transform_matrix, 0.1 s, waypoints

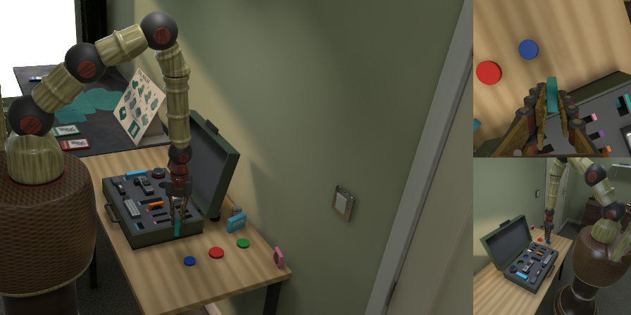R 467 -129 138, 1 -1 -100, -87 50 -1, 15. Base. Camera -273 -1370 1209, 54 69 -48, 82 -57 10
matrix: -0.502 -0.865 0.006 0.467 -0.865 0.501 -0.008 -0.129 0.004 -0.009 -1.000 0.138; gripper: 0.015
base: 0.000 0.000 0.000

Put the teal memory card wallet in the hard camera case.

matrix: -0.288 -0.957 -0.001 0.417 -0.957 0.288 0.000 -0.076 0.000 0.001 -1.000 0.145; gripper: 0.009
base: 0.000 0.000 0.001
